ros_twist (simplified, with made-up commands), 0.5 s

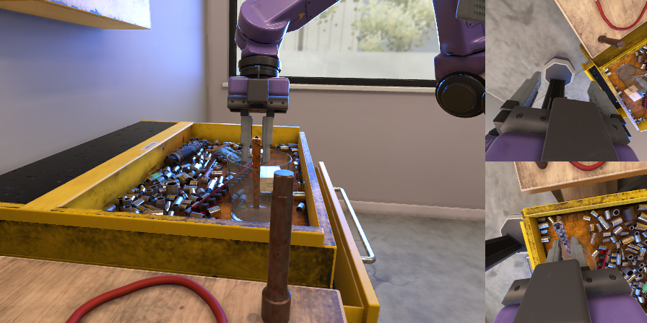R 505 -364 166, 18 23 -96, 79 -62 0, 21. L 526 -27 351, 0 0 -100, 0 -100 0, 94. Camera 795 33 307, -53 -80 -30, -84 55 2

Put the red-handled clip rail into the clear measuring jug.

right_twist: {linear: {x: -0.018, y: -0.030, z: 0.045}, angular: {x: -0.01, y: 0.02, z: 0.00}}
right_gripper: {position: 0.021}
left_twist: {linear: {x: 0.000, y: 0.000, z: 0.000}, angular: {x: 0.00, y: 0.00, z: 0.00}}
left_gripper: {position: 0.094}
